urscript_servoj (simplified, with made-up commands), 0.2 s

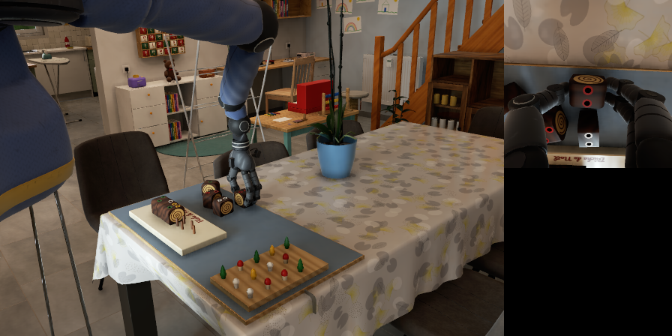R joints 82 13 -125 55 -54 13 -100, 938 -144 45, 0 1 -100, -51 -86 -1, 57, tips 0 -41 177, 15 39 178, -15 39 178. Torso joints 894. Camera -398 -737 670, 87 36 -34, 37 -93 -4
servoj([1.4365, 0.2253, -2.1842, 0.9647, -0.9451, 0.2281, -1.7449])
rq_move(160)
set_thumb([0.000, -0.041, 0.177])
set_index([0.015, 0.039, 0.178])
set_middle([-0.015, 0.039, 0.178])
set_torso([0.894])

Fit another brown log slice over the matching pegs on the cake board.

rq_move(187)
set_thumb([0.000, -0.029, 0.174])
set_index([0.015, 0.030, 0.176])
set_middle([-0.015, 0.031, 0.176])
